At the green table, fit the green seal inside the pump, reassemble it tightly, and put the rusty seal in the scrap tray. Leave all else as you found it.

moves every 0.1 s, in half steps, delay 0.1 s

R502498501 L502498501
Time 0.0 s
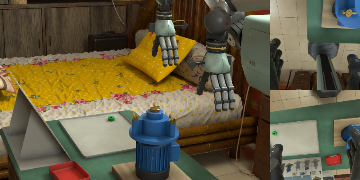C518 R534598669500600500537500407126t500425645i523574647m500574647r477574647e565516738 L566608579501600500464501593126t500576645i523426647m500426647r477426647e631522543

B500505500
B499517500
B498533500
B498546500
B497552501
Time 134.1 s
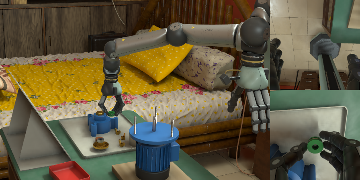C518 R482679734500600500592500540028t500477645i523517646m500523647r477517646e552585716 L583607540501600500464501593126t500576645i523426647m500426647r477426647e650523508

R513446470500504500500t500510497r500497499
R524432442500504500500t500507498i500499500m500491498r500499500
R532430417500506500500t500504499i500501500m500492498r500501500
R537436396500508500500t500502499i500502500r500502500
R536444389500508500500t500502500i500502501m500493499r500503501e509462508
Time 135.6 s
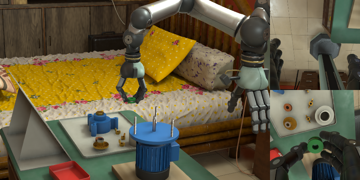C518 R506635659500600500598500521029t500477645i523518646m500523647r477518646e557550713 L583608540501600500464501593126t500576645i523426647m500426647r477426647e650523508

R537444388498508499500t500504499m500495499e498450420
R536450389500508500500t500506498i500499499m500494498r500499499e501454415
R538458386500508500500t500507498i500498499m500493498r500498499e500466412
R538468381498508499500e505468408
R538478381498508499500t500508498i500498500m500492498r500498500e505476404
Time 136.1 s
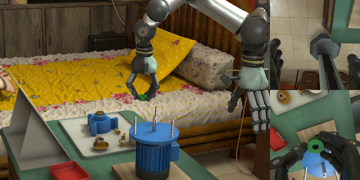C518 R516623628500600500599500513028t500477645i523516646m500523647r477517646e557537692 L583608540501600500464501593126t500576645i523426647m500426647r477426647e650523508

R537488388499508502500m500491498e502492409
R533496403499506502500m500492498e500504419
R526502427498504499500t500505499i500501500m500492498
R517506450498504499500t500503499m500493498r500501500
R511508474t500502499r500502500
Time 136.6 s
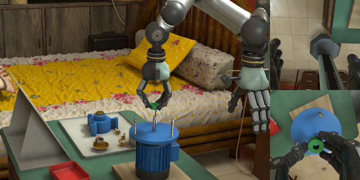C518 R524621602500600500600500507028t500478645i523515646m500524648r477515646e558534669 L583608540501600500464500593126t500576645i523426647m500426647r477426647e650523508

R505504491i500502500m500494498
Rt500502500
R502498504t500504499i500501500m500493498
Rt500507498i500498500m500492498r500499500
Rt500509498i500497500m500491498r500498500
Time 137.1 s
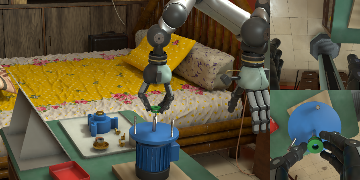C518 R525622600500600500600500507028t500477645i523517646m500523647r477517646e557535666 L583608540501600500464501593126t500576645i523426647m500426647r477426647e650523508

hold
R498500503t500506498i500499500m500492498
R497500505t500504499i500501500m500493498r500501500
Rt500503499i500502500
Rt500502499
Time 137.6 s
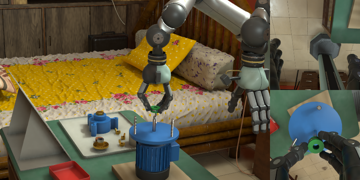C518 R525623600500600500600500507028t500478645i523515646m500524648r477516646e557535667 L583608540501600500464500593126t500576645i523426647m500426647r477426647e650523508

Rm500494498r500502500
Rt500502500i500502501
R502500501t500503499
R502504501t500506498i500499500m500492498r500499500
R502512501
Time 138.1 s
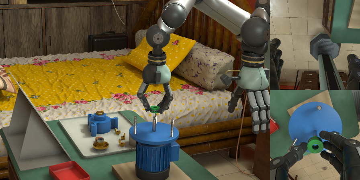C518 R525623600500600500600500507029t500477645i523518647m500523647r477518646e557535667 L583608540501600500464500593126t500576645i523426647m500426647r477426647e650523508

R502518501
R501522503
R502522504m500493498
R502524504
R502528501t500505499
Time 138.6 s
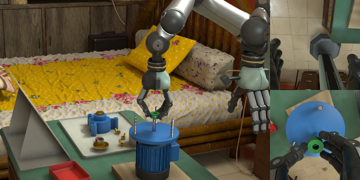C518 R525628600500600500600500507028t500478645i523516646m500523647r477516646e556538667 L583608540501600500464500593126t500576645i523426647m500426647r477426647e650523508

R502532501
R501536503
R502538504t500504499
R503538502i500501500m500494498
R503524502t500503499r500501500
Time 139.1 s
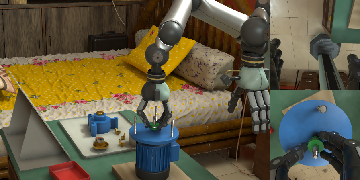C518 R525638600500600500600500507028t500478645i523516646m500523647r477516646e553543666 L583608540501600500464500593126t500576645i523426647m500426647r477426647e650523508

R502508501
Rt500505498m500494499
Rt500508498i500498500m500493499r500498500
Rt500509498
Rt500504499i500499500m500497500r500499500
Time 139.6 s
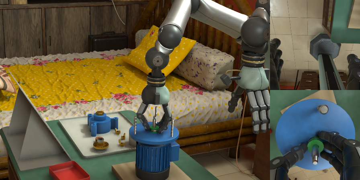C518 R525640600500600500600500507028t500478645i523516646m500523647r477516646e552545666 L584608540501600500464500593126t500576645i523426647m500426647r477426647e650523508

Rt500499500i500501500m500499500r500501500
Rt500498500i500502500m500501500r500502500
Rt500498500i500503500r500503500
Rt500498500i500503500m500502500r500503500
Rt500497500i500503500m500503500r500503500
Rt500493500i500507500m500507500r500507500
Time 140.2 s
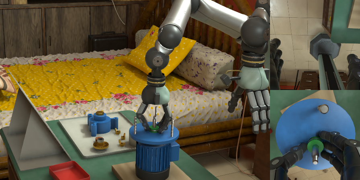C518 R525640600500600500600500507030t500476645i523518646m500524646r477518646e552545666 L584608540501600500464500593126t500576645i523426647m500426647r477426647e650523508

Rt500488500i500512500m500512500r500511500
Rt500484500i500514501m500516500r500514501
Rt500481500i500514501m500519500r500514501
R502502504t500485499i500514500m500519499r500512500
Rt500495500i500513500m500515499r500510500
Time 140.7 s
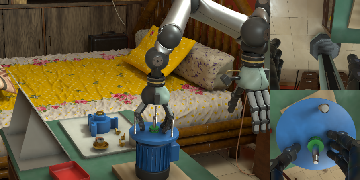C518 R525640600500600500600500507064t500460645i523532647m500541646r477532646e552545666 L583608540501600500464501593126t500576645i523426647m500426647r477426647e650523508

Rt500501500i500511500m500502500r500509500
Ri500508500m500493501r500507501
R503486502m500490501r500506501
R503464502m500492501
R502436501i500497500r500499500e518464497
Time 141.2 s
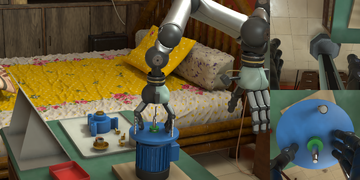C518 R525639600501600500600499507067t500458645i523545646m500543647r477543647e552544666 L583608540501600500464501593126t500576645i523426647m500426647r477426647e650523508

R501418503i500495500m500498500r500497500
R494424510
R486446520500498500500r500498500
R470468540500494500500
R454488559500492500500
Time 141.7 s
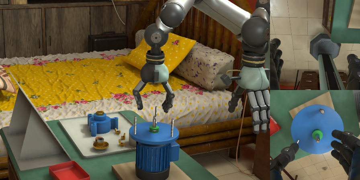C518 R522622603500600500600500508064t500458645i523541646m500540647r477541647e557535668 L584608540501600500464500593126t500576645i523426647m500426647r477426647e650523508

R440502576500490500500r500499500
R429510591500488500500
R431528592500488500500e489516531
R433548588502486501500
R438566580502486501500e474548522
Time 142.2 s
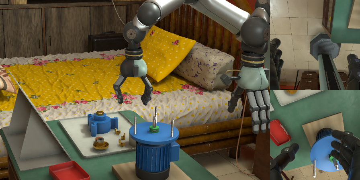C518 R505626624501600500598499518064t500458645i523540646m500540647r477540647e556536678 L583608540501600500464501593126t500576645i523426647m500426647r477426647e650523508

R442580573502488501500e468566523
R446588570500488500500e467574520
R446588570500486500500e472578516
R448588569501488503500e475578511
R450584566501488503500e478578501
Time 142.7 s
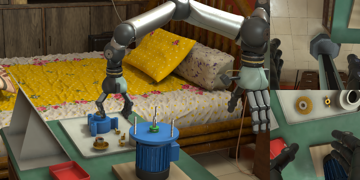C518 R488648643501600500595499531064t500458645i523540646m500540647r477540647e548553684 L583608540501600500464501593126t500576645i523426647m500426647r477426647e650523508

R452582563502488501500e482576487
R456580556500488500500e485576482
R468566539499492502500e489570482
R483550525501496503500e498556480
R494526510e495536485
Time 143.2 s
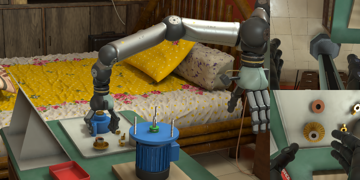C518 R476670658501600500592499539064t500458645i523540646m500540647r477540647e544573683 L583608540501600500464501593126t500576645i523426647m500426647r477426647e650523508

R501508503e499516490
hold
hold
hold
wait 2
R505496499
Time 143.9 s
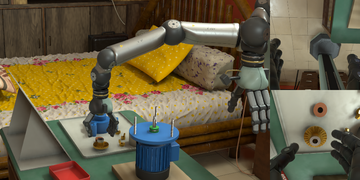C518 R475672658500600500592500540064t500458645i523540646m500540647r477540647e544577682 L583608540501600500464501593126t500576645i523426647m500426647r477426647e650523508

hold
hold
hold
R503506502t500502500i500497500m500498500r500497500
R503512502t500506500i500494500m500494500r500494500
R503518499t500509500i500491500m500491500r500491500
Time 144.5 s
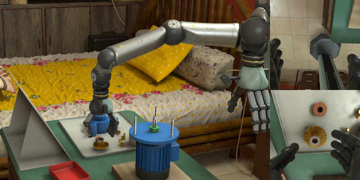C518 R476673658500600500592500540063t500459645i523539646m500539647r477539647e544577682 L583608540501600500464501593126t500576645i523426647m500426647r477426647e650523508

R503520499t500512500i500489500m500489500r500489500
R503520499t500512500i500488500m500488500r500488500
R502514501t500512500i500488500m500488500r500488500
Rt500512500i500488500m500488500r500488500
Rt500507500i500495500m500495500r500494500
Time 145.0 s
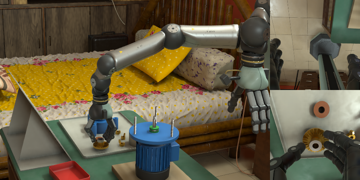C518 R475678658500600500592500540032t500474645i523523646m500523647r477523647e543580680 L583608540501600500464501593126t500576645i523426647m500426647r477426647e650523508

R504498500t500505500i500495500m500495500r500495500
Rt500502499i500499500m500498499r500498499
Rt500506498i500497499m500495499r500496499
R504496500t500511496i500495498m500494498r500494498
R504486500t500512496i500494498m500492498r500494498
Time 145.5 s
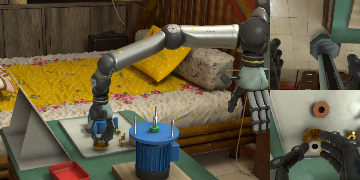C518 R475678658500600500592500540021t500480644i523517646m500518647r477516646e543580680 L583608540501600500464501593126t500576645i523426647m500426647r477426647e650523508

R503476502m500491497r500495498
R503468502i500497499m500489496
R503468499i500498500m500487496r500498500
R504478500
hold
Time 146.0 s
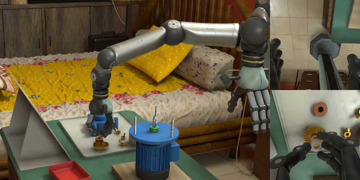C518 R475672658500600500592500540019t500484643i523512644m500520647r477510644e544577682 L583607540501600500464501593126t500576645i523426647m500426647r477426647e650523508

Rt500507498m500488496
Rt500505498m500490497
R503496499t500504499i500501500r500501500
R506476497t500503500i500502501m500491498r500502501
R511454493500502500500
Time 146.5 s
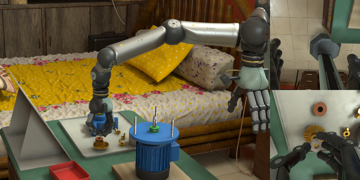C518 R475671658500600500592500540020t500483644i523512645m500520647r477510645e544576682 L583608540501600500464501593126t500576645i523426647m500426647r477426647e650523508

R523432476500504500500
R537416459500508500500t500503499i500502501m500493498r500502501
R550410446500510500500t500502500
R558414436498512499500t500501499i500502500m500494498r500502500e513436498
R562416429498514499500i500502500m500495498r500502500e516428484
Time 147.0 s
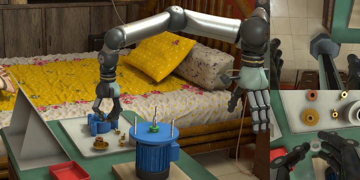C518 R484651648499600500594501534021t500481645i523514646m500519648r477512646e545564687 L583608540501600500464501593126t500576645i523426647m500426647r477426647e650523508

R562416429501514498500t500501499e520432477
R561418431501514498500m500496499e521436468
R560418428498512499500t500505499i500499500m500494499r500499500e525432464
R566426422498514499500t500508497i500497499m500493498r500497499e525442461
R570440418500514500500t500511496i500496499m500491497r500496499e524450454
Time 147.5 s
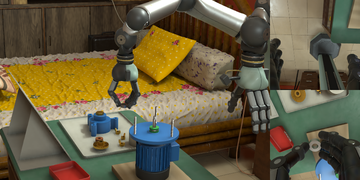C518 R500629629500600500598500522021t500480645i523515646m500518647r477514646e551544683 L583608540501600500464501593126t500576645i523426647m500426647r477426647e650523508

R576458412500514500500t500509497e519466451
R577476411500514500500t500506498i500499500m500492497r500499500e517476450
R569490420498512499500t500504499i500501500r500501500e515482451
R557496434498508499500t500502500i500502501m500492498e510490455
R542504455498506499500t500501500m500493498r500502501e503502467
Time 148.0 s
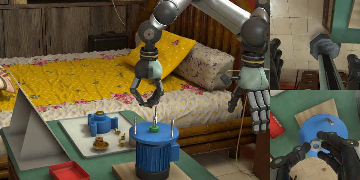C518 R520621606499600500600501509020t500482644i523513645m500519647r477511645e557534671 L583608540501600500464500593126t500576645i523426647m500426647r477426647e650523508

R529510470498504499500t500501500i500502501r500502501
R514508487r500502501
Rt500501499i500502500m500495498
R503498502
Rm500496499r500501500
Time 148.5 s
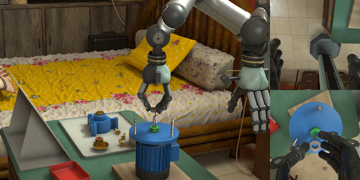C518 R525623600500600500600500507021t500480645i523515646m500518647r477513646e558535667 L583608540501600500464501593126t500576645i523426647m500426647r477426647e650523508

Rt500504499m500495499
R502502501t500507498i500498499m500494498r500498499
R504506500t500511497i500496499m500492498r500496499
R506512501t500511496i500495499m500491497
R503516502t500509497i500497499
